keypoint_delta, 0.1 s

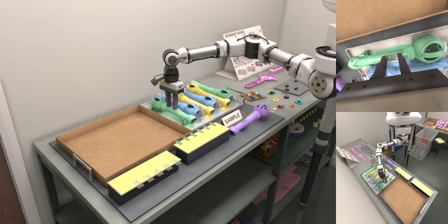R 16 587 1198, 2 100 -2, -68 3 73, 31. Base. Camera 663, 0 46 89, 100 0 0

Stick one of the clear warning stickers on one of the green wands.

R501498500497500503503500497 B500500500
